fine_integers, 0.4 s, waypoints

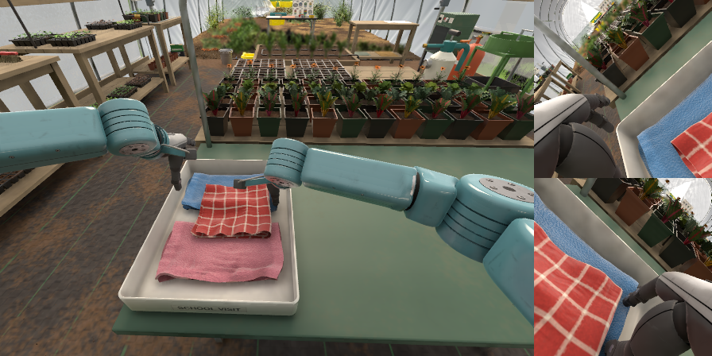R 627 -22 27, 2 0 -100, 100 -4 2, 73, tips 15 35 124, 21 104 125, 4 143 112. L 643 205 101, 10 3 -99, -99 -4 -10, 96, tips 11 -5 126, 26 -139 103, 4 -112 125. Base. Head 0 40. Camera 207 0 448, 77 0 -64, 0 -100 0
62671,-2237,2678,22585,21666,284,7322,1473,3528,12368,2087,10424,12470,419,14276,11165,64269,20520,10122,-21940,21101,-776,9600,1114,-467,12578,2566,-13850,10287,413,-11166,12459,0,0,0,-3,6989

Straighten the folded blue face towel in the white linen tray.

62776,-2350,2768,22587,21654,254,7733,1473,3307,12424,2141,10782,12329,421,14263,11124,64283,20513,10089,-21940,21102,-773,9600,1086,-420,12589,2573,-13847,10292,410,-11168,12462,2,-14,0,-3,6992
